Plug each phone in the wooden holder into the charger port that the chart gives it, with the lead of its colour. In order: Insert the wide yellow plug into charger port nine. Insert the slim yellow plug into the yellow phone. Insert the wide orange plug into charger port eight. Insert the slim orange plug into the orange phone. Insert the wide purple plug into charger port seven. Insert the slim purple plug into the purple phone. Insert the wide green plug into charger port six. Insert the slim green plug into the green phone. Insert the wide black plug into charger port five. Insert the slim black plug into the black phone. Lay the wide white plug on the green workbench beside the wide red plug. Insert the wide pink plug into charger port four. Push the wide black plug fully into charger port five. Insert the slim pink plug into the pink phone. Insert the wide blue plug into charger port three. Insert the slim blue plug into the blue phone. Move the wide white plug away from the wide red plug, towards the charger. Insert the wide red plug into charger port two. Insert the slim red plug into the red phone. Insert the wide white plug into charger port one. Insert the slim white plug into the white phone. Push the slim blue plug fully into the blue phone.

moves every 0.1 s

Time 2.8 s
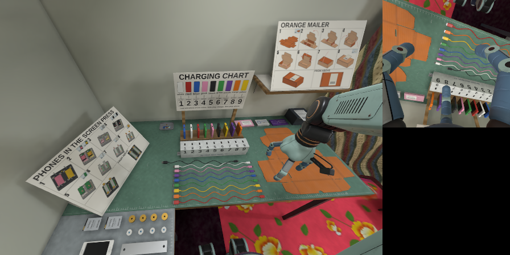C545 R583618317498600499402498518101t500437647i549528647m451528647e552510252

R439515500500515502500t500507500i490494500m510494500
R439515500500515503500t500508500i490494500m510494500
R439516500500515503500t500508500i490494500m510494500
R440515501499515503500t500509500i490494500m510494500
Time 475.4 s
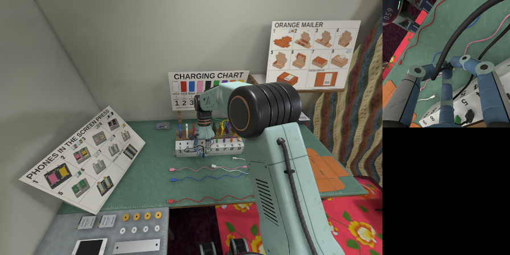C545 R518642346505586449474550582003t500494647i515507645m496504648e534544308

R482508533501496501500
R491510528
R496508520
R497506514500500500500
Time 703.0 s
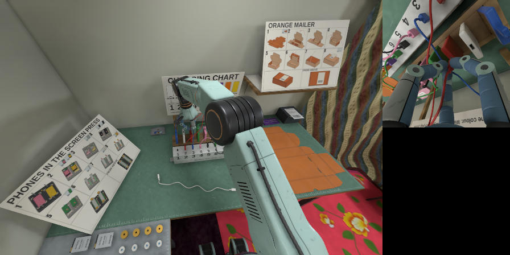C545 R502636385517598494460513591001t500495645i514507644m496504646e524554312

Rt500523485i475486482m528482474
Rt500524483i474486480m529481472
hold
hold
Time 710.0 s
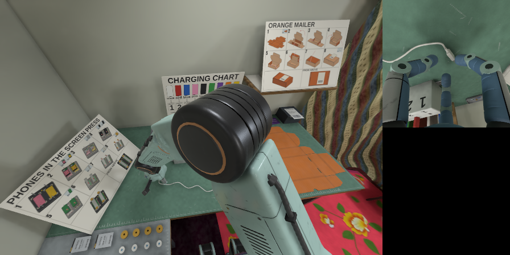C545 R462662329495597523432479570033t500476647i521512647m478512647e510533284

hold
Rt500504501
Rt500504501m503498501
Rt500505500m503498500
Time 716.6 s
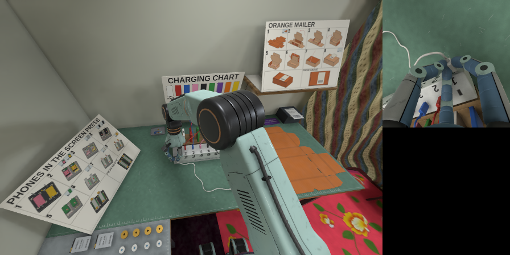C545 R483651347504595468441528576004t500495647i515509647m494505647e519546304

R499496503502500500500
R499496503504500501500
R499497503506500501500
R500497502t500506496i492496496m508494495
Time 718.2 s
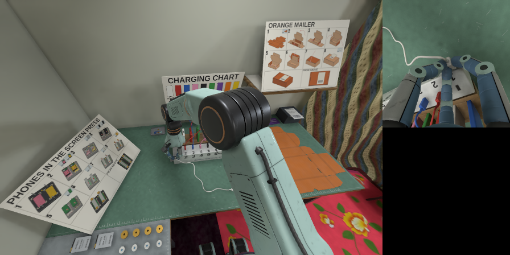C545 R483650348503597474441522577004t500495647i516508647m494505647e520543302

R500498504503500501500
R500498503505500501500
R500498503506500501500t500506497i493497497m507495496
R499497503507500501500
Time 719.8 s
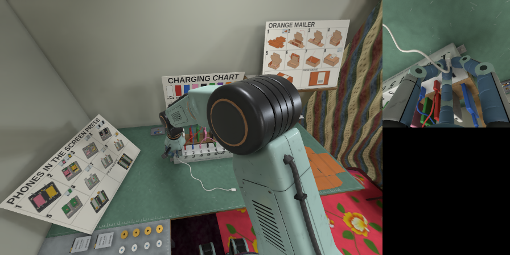C545 R483648351500600502440498580004t500494648i515509647m495505647e523534293

R500495499m508493495
R500491499500499500500i492495496m509493495
R501486501499496499500t500508496
R502483505497493498500
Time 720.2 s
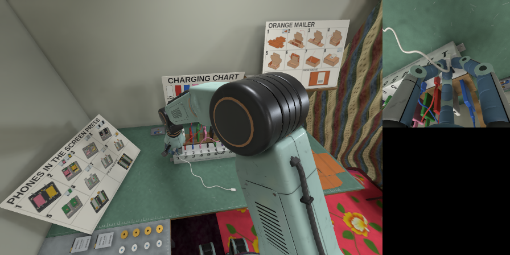C545 R483644351500600502438498579003t500494648i514509647m495505647e524532292

R502489515495489497500t500510495i491494495m510492493
R501497524494486497500t500511494i490492494m512491492
R500502525494488497500t500512493i488491493m513490490
R500503520496491498500i489492494m512491491
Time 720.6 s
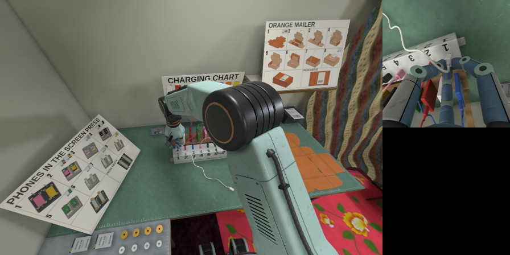C545 R484642361505600493424508565002t500495647i513509646m496505647e522539298

R501502514498494499500t500512494
R501501510
hold
hold
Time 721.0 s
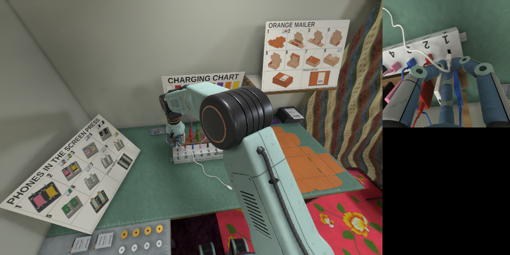C545 R484642364506600492422509562001t500496647i513510646m497504646e521543301

hold
hold
hold
R500503501498496500500
R500506501497493500500
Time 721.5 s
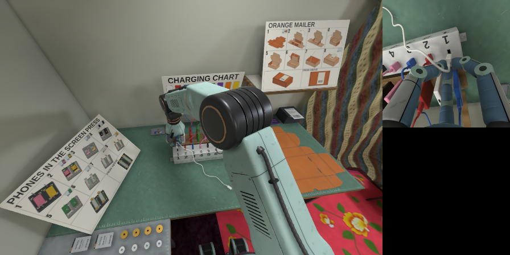C545 R484643364506599492421510560001t500496647i513510646m497504646e520543302

R500507501496492500500
R500507500497492500500
R500505500498495500500
R500504499
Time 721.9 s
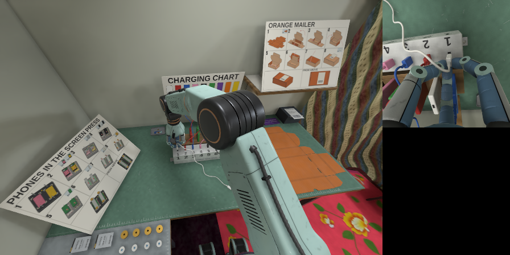C545 R484645364507599488415512551001t500496647i513510646m497504646e519546304

R500504500
R500504500
R500504500
R500504500i488491493m511492492
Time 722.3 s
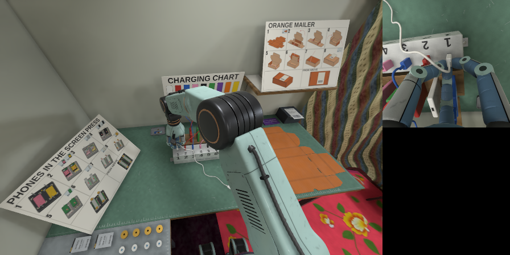C545 R484647364507599488415512551001t500496647i513510646m497504646e519547305

Rt500513493i487490492m513491491
Rt500514492i485490491m514490490
Ri484489491m515489489
hold
Rt500516490i482488489m517488487
R501503499500502500500t500519488i479486486m520487484
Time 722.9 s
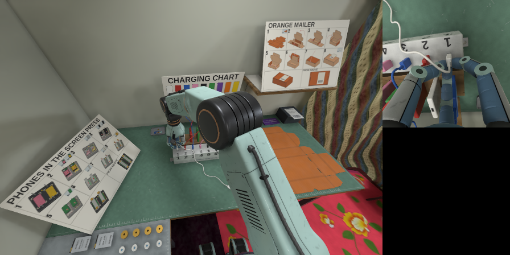C545 R484647364507599488415512551000t500496647i513509646m498503646e519547305

R501504499500504501500
R501505500500505502500m520487483
R501505500
R500506499500497500500
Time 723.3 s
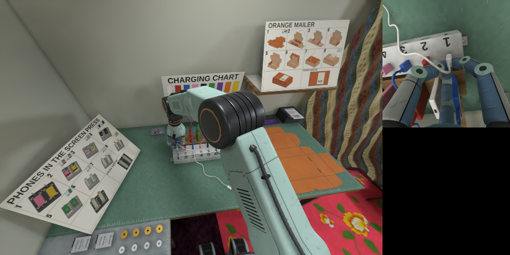C545 R484648365504599487417510555000t500496647i513509646m498503645e520547305

R499506499500493499500
R500506499500498499500
R501506499499504499500
R501506499499504500500
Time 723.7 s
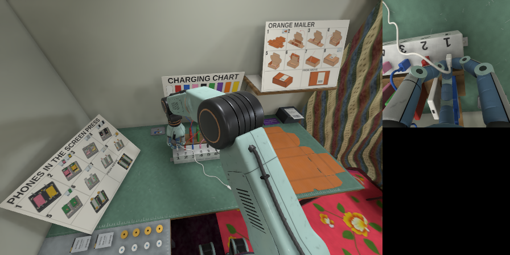C545 R484648365505599487416511553000t500497647i513509646m498503645e519547305

R500507499500501500500
hold
hold
R500507499498500499500t500520487i477485484m521486482
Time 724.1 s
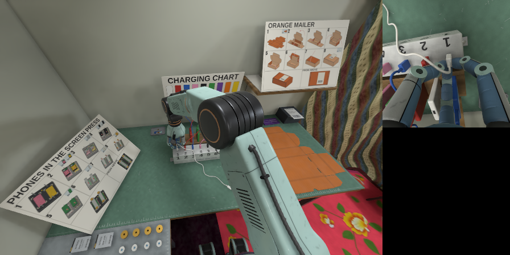C545 R484648365504599488417511554000t500497647i513509646m498503645e519547305

R500507500496500499500t500521486i475484483m522485481
R499507500497500497500
R498507499500499495500
R499506496504498497500
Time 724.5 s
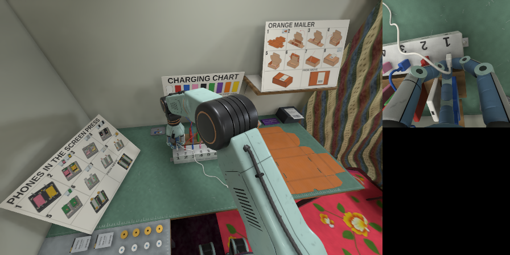C545 R484648365508599485417515553000t500497646i513509646m498503645e518550306

R500506495507497501500
R502505497505500504500
R503505498501504505500
R501505500496503502500
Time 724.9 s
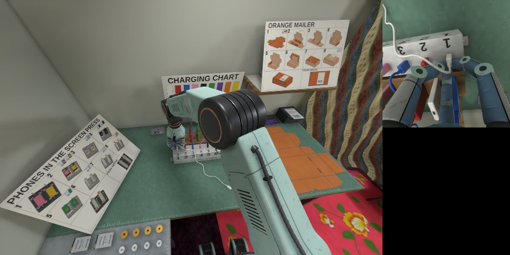C545 R484649364504600491416508554000t500497646i513509646m498503645e520545304

R500505501493500498500
R499505500496499497500
R499505499501499498500
hold
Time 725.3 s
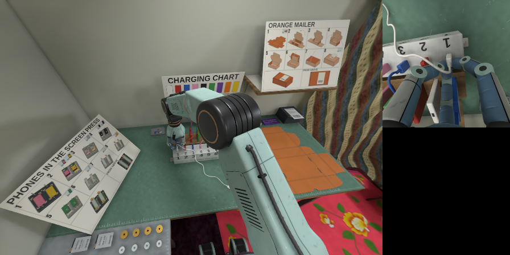C545 R484649365506599487416512553000t500497646i513509646m498502645e519548306

R500505498501500499500
hold
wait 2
R500506499
hold
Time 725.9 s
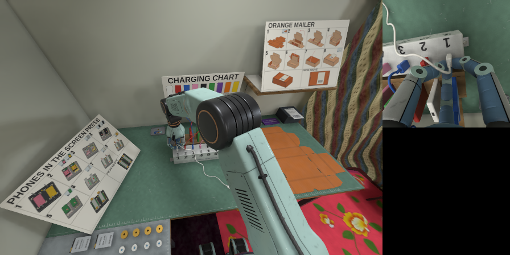C545 R484649365506599488416512554000t500497646i513509646m498502645e519548305

R500507499499499499500
hold
R500507498500499500500
hold
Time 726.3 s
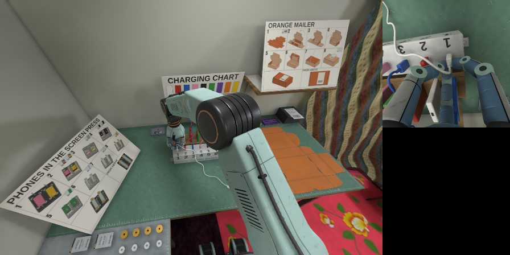C545 R484649365506599488416512552000t500497646i513509646m498502645e519548305

hold
R500505499
R500503499t500511491i482488488m514491488
R500502500500500500500t500493498i496496497m496501498
Rt500481500i507502500m483509501
R500501499t500480501i509504501m480511502
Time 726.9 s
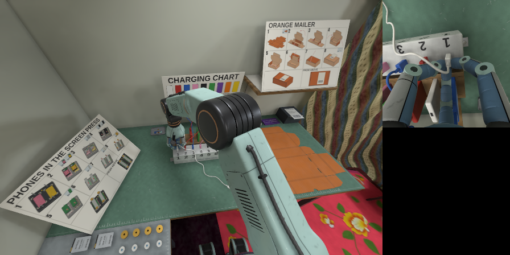C545 R484649365506599488416512552006t500489645i514509645m495503643e519548305

R500500500t500483501i510505502m479512503
R500498501t500494501i505503502m485509502
R500495500i501501501m491506501
R500489501t500502500m497503500
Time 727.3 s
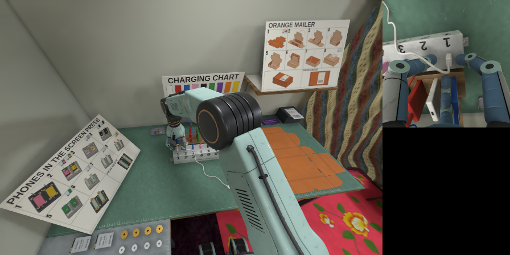C545 R484648364506599488416512552038t500474647i522513647m473515647e519548305

R500486502m504498500
R500490501m506497500
hold
Rm503498500
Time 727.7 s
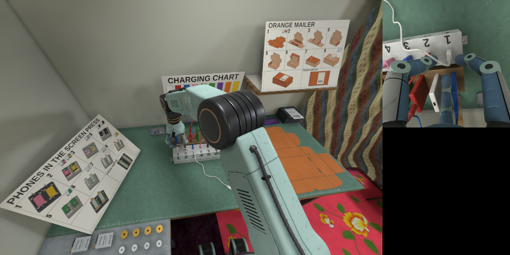C545 R484644365506599488416512552034t500476646i522513647m477513647e520546304

hold
hold
R502497501
R503493501
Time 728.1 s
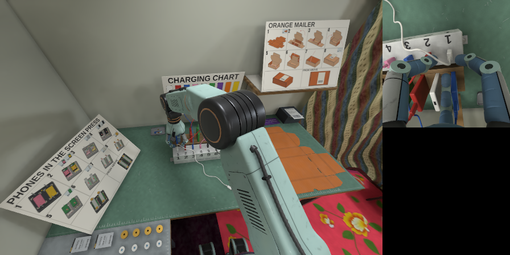C545 R484644365506599488416512552033t500476646i521513647m479512647e520546304

R504488502
R504484503
R503477504
R502475503
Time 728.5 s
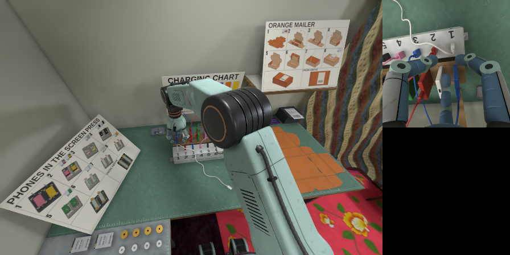C545 R486635367506599488416512552033t500476646i521513647m479512647e521544303

R501483502
hold
hold
hold
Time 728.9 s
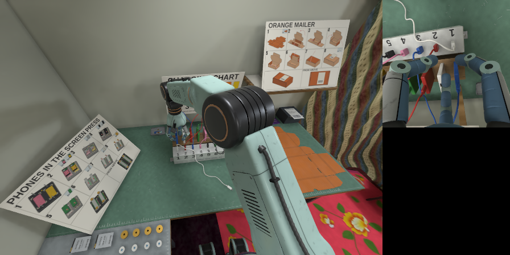C545 R486632367506599488416512552033t500476646i521513647m479512647e522543302

R496490492
R495482482500499500500
R503484467500495501500
R512493455500490501500
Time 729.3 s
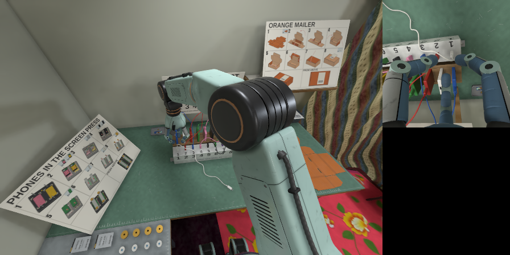C545 R486627356506599489413511548033t500476646i521513647m479512647e524536296

R519499450499479502500
R524504450499468504500
R530508456499463504500
R537511462499462504500
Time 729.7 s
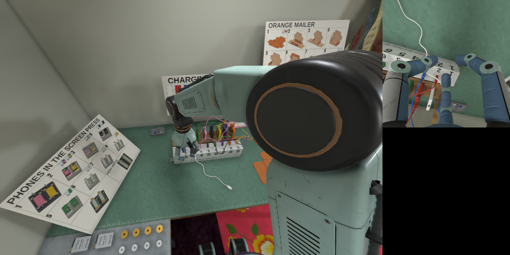C545 R498629336505599491400506503033t500476646i521513647m479512647e533522281

R544515472499462503500
R549518481499462503500
R551519485499462503500
R551520487500462502500
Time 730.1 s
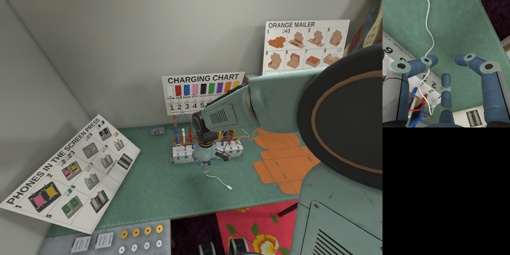C545 R519637327504600493414500449033t500476646i521513647m479512647e541517273

R551520487500462502500
R551520487500462502500
R548525488500462501500
R540530491501463501500
